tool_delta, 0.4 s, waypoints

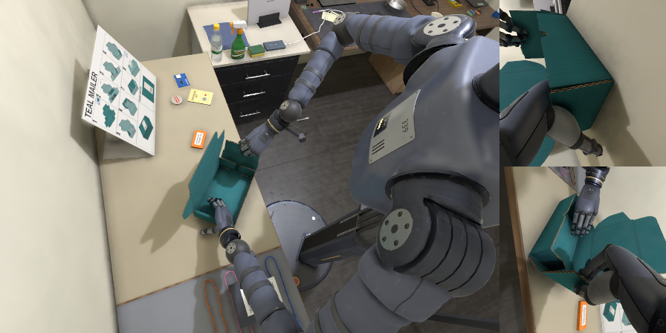R 89 813 455, -44 88 17, -48 -7 -87, 0, tips 14 37 124, 21 49 124, 4 52 125, -13 53 122, -28 50 109. L -39 906 223, -71 67 20, -31 -4 -95, 94, tips 15 8 124, 21 -101 126, 4 -101 125, -13 -102 122, -27 -101 104. Base. Camera 1747, 11 90 43, 99 -12 0

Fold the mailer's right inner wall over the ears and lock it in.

R499543493525501501501t505522491i499495497m500497498r501492496l500501500 L511506510496500504497t500500500i511506500m500500500r500501500l500500500
